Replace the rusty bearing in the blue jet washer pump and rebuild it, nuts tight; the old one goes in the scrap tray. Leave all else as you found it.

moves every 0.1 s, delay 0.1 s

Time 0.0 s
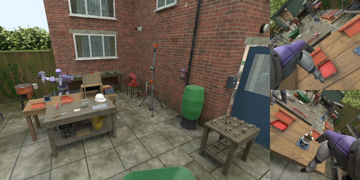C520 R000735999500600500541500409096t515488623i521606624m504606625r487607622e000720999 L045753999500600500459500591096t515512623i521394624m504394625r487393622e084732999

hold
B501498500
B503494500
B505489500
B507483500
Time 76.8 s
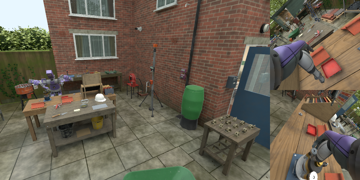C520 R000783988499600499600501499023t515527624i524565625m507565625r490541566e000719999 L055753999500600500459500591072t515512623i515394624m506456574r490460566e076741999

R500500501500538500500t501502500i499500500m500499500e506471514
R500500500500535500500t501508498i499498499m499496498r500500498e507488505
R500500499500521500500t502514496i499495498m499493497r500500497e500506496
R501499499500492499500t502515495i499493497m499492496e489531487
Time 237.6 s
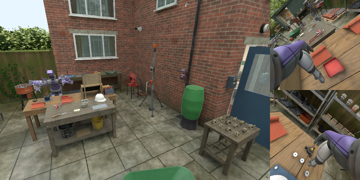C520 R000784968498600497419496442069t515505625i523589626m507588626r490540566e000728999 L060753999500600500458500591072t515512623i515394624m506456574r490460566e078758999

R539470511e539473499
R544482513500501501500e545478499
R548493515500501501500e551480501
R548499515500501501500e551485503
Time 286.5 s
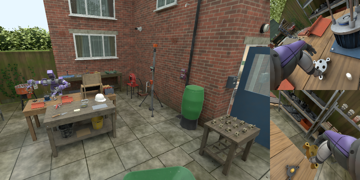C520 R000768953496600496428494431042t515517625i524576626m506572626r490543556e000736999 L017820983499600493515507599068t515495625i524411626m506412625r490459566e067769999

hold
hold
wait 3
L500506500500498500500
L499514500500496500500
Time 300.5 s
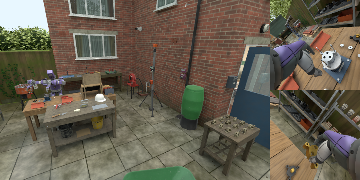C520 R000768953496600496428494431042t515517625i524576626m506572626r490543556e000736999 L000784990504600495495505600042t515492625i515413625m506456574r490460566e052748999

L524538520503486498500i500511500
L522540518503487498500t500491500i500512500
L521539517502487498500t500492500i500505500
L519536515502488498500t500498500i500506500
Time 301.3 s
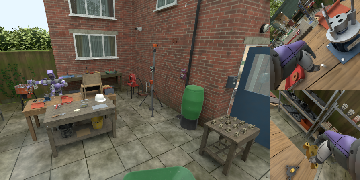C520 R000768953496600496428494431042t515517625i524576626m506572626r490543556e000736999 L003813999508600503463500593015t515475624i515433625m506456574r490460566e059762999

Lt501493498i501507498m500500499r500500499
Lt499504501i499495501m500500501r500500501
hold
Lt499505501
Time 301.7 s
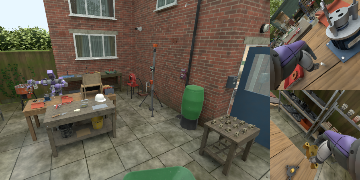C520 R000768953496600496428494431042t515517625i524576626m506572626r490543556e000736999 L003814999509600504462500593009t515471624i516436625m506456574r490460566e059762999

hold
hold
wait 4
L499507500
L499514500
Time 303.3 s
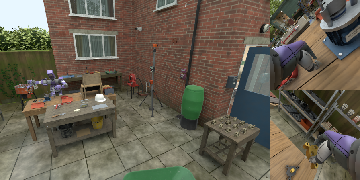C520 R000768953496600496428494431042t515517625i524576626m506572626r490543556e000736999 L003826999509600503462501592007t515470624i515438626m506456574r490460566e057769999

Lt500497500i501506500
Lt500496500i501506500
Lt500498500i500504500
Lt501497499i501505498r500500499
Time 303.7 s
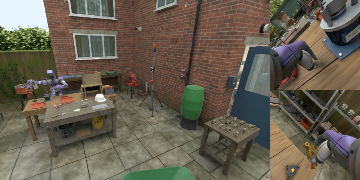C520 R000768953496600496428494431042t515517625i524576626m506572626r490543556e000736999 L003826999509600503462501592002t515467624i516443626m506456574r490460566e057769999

Lt501492497i501509496m500500497r500500497
Lt501490497i502510496
L500498500t501489497m500500497r500500497
L499488499i502510497m500500497r500500497e501491498
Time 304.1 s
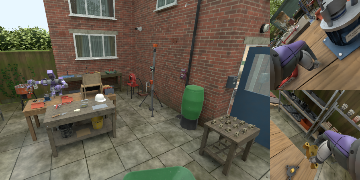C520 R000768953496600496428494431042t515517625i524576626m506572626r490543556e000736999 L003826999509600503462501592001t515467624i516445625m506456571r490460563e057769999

L497476497m500500497e499484495
L492464489501500501500m500500497r500500497e493479489
L487457481501499501500e486478483
L485452476m500500497r500499497e481475480
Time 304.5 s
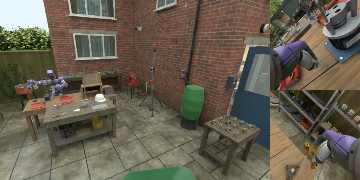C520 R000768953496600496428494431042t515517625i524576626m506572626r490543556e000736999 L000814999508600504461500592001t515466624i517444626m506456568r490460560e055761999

L484452476501499500500e480473481
L484451476e479472483
L483453476500499500500m500500497r500499498e476473484
L480455477e472472484
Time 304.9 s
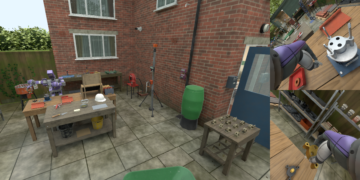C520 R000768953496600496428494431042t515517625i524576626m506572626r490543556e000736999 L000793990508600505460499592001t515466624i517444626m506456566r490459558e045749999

Re500501500 L474458479500499501500e469465486
L463471486m500499499r500499499e463470486
L456485494500499500500e461484486
L464502500500499500500e470493490
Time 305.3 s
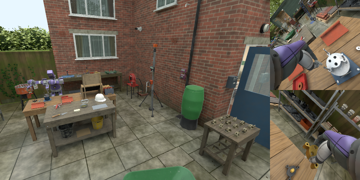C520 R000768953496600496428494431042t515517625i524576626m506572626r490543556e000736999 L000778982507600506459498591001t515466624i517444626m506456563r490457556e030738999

L476511501e481493495
L490516500e492493499
L497517500e499495501
L500511500e500496501
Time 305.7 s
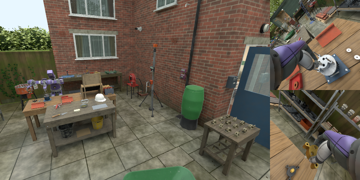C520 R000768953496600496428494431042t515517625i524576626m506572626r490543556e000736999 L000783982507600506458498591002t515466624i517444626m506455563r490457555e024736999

hold
L501500501
hold
hold
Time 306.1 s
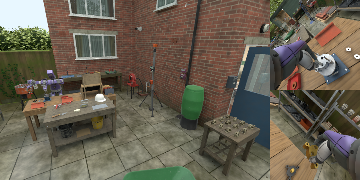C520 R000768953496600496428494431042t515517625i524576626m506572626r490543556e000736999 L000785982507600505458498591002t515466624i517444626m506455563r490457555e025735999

hold
hold
L500501501498500498500
L500502501496500497500
L500505501496500498500
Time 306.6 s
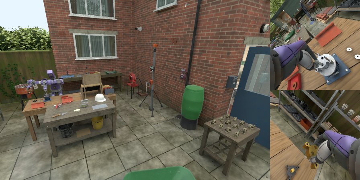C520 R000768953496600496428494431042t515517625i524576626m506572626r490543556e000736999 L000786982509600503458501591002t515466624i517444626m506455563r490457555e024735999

L500507501
L500509501
L500508500
L500505500
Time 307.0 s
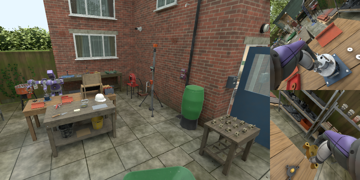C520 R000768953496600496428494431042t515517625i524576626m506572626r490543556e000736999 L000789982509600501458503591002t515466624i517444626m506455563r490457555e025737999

hold
hold
Rt502524494 L500503501
L500505501
L500504500
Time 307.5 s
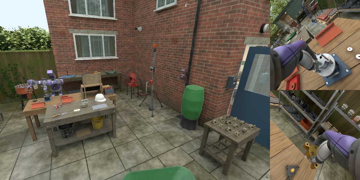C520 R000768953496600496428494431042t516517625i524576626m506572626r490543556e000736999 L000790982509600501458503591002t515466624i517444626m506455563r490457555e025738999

Lt502490497
hold
L500500501
hold
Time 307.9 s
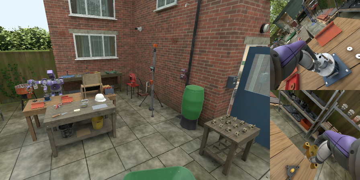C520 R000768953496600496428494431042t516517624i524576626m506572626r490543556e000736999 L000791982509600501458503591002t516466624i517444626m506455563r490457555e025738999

L501504501
L501508500e501509498
L500509500e500512498
L500508500e500513498
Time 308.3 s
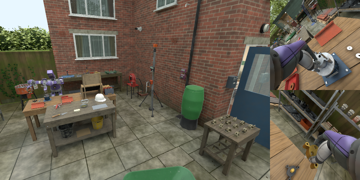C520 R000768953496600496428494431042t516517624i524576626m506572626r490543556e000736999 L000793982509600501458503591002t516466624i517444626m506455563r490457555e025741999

hold
Rt500524495
hold
hold
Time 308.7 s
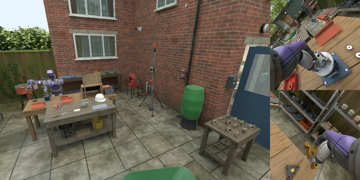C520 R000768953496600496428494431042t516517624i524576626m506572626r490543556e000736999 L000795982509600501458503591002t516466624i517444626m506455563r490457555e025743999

Lt501495499i500505498
Lt500501500i500501500
Li500499500
L500499501t500501500i500498500
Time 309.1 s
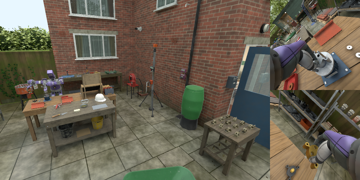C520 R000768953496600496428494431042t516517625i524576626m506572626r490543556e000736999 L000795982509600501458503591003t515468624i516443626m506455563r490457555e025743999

L500492501t500502500i500498500
L500483500t500503500i500497500
L500472500t500505500i499493500m500502503r500502504
L500467500t500503500m500503505r500501505
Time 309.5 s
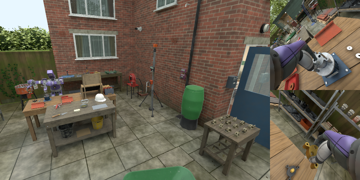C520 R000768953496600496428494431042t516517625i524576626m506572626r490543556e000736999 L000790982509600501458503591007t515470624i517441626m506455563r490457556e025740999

L500470500t500501500i499495499m500501507r500501506e497477504
L500479500t500499500m500500505r500501506e495476504
L500489501e498486503
Lm500500502r500501504e499495501
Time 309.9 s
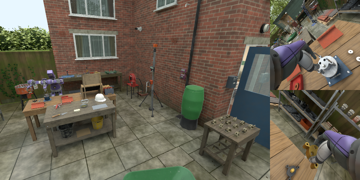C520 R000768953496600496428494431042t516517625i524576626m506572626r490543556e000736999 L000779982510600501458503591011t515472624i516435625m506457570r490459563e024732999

Lm500500502
Lm500500502
L500500500500499500500m500500502
Lm500500502
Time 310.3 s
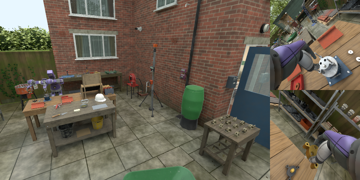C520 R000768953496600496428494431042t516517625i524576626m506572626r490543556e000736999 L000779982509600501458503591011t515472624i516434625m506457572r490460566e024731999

Lm500499502
hold
hold
R510498504500501500500 L508497504t500507500i500494500
R521499508500502500500 L517495509t500512500i500488500
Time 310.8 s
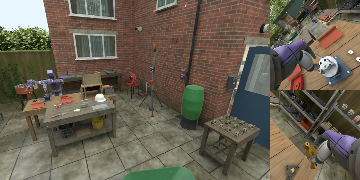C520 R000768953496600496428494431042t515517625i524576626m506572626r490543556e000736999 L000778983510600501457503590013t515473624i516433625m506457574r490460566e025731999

R536499513500502501500e520486487 L531495514t500517500i500484500
R545499516501503501500 L541497519t500518500i500482500
R549498517501503501500 L546498522t500515500i500486500e544498523
R551500519501503500500e538481483 L547498523e544498526
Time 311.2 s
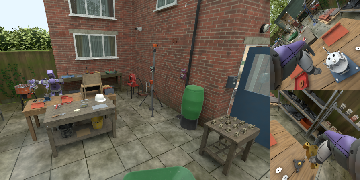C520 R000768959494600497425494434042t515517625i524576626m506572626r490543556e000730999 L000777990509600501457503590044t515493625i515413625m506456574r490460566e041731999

R550500519501503500500e541477486 L546498522e542500530
R549499518501503501500e545478488 L546498522
R550499518501503501500e547480490 L548499523
R550499518501503500500e548483493 L547500523
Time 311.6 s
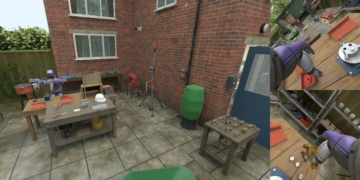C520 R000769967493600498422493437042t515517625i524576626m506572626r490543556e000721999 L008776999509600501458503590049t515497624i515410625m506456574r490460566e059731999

R550499518501503500500e550486495 L546500523
R549499518501503500500e550488498 L546500522
R548500517501503500500e550486503 L546499521
R544502516501503500500e547487507 L544500521
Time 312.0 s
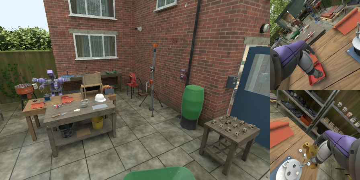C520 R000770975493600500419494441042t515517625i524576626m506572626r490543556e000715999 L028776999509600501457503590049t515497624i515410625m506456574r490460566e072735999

R529506511e531494505 L533500516
R516512506 L523500512
R505515502500500500500 L510499505
R500515500
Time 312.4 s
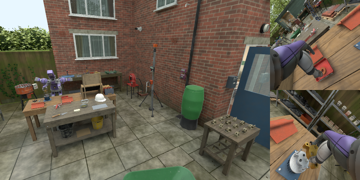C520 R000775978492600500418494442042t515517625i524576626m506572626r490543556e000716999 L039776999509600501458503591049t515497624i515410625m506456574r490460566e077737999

R500508500 L500500500
R500502500
hold
hold
hold
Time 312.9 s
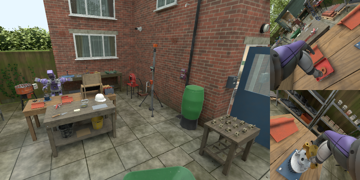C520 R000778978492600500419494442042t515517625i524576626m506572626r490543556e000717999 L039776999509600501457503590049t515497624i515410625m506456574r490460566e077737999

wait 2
R500498500500498501500
R501499500500497501500
R501503500500497501500
R500507500
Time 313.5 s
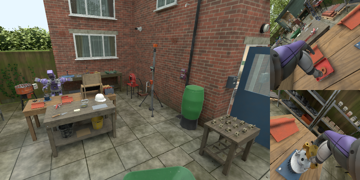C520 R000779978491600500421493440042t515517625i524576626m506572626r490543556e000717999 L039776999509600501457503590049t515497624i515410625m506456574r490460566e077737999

R500509500
R500508500
R500504501
R500500501
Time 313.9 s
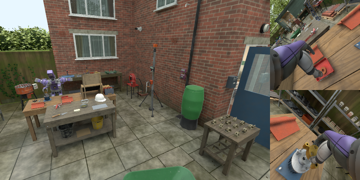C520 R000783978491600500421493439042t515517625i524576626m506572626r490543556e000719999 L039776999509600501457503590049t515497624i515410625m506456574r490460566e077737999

hold
R500498500
hold
R500502500
R500506500
R500508500
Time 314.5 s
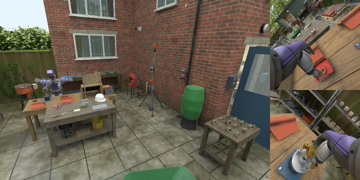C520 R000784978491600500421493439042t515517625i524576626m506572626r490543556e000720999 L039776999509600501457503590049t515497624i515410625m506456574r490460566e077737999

R500506501
R500503501
hold
hold
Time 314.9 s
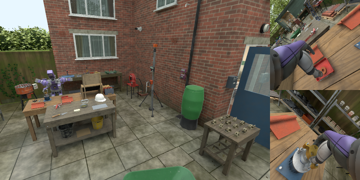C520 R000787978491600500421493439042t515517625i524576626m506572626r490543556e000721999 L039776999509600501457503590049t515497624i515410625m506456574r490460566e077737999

hold
R500501500
R500505500
R500506500
R500505500
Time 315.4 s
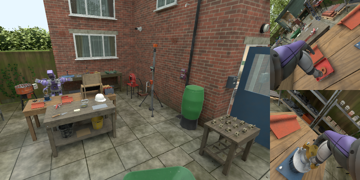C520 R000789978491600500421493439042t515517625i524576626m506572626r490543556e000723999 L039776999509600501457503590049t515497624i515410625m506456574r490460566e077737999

R500502501
hold
hold
R500501500
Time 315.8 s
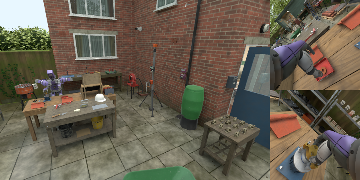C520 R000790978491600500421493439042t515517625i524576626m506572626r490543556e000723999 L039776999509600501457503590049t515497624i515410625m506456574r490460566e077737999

R500504500e503501500
R500505500e502501500
R500504501e501501500
Re501500500
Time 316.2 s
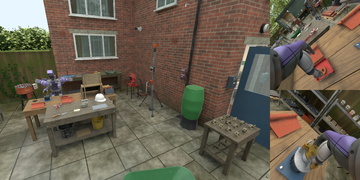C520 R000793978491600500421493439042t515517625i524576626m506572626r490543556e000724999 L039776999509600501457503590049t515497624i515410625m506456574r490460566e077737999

R500499500
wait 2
R500500500t500518496i498491498m501491497
Rt500506499i499497499m500497499
Rt500499500i500501500m500501500
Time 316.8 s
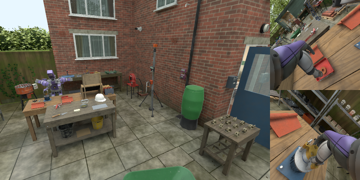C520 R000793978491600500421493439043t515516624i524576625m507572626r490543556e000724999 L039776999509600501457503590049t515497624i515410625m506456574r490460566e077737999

R500498500t500499500i500501500m500501500
R500489501t500499500i500502500m500502500
R499478500t500498500i500502500m500502500
R496466499t500496500i500505500m500507500r500499502
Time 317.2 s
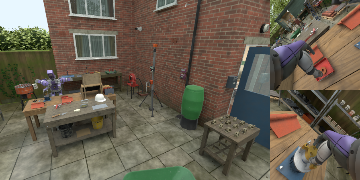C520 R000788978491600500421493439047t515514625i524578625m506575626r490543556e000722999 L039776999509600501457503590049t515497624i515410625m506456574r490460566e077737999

R490460497t500498500i500503500m500506500r500499505
R473472492500500499500t500494500i500507500m500509500r500499505e470485505
R457491488t500493500i500507500m500509500r500499505e456494502 L500500500
R450503485500500499500t500494500r500499505e451502501
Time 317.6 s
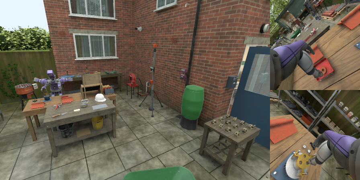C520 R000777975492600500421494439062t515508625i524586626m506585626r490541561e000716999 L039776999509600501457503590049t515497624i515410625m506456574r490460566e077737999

R450509485500500498500r500499505e450507502
R453518486e454513502
R458526488500500499500e460517502
R461533489500501499500e465521502
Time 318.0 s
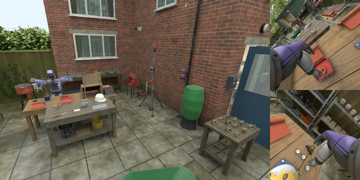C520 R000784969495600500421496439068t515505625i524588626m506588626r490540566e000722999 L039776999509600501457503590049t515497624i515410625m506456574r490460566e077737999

R463537489500501499500
R464539489500500499500e468530503
R465538490500500498500e469531505
R465539490500500498500
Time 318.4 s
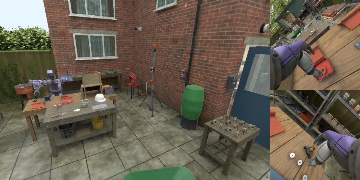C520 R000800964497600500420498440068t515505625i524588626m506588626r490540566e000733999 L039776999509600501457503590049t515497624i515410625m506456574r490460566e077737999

R465538490e471528510
R468535491499500499500
R471533491
R481527494500500499500
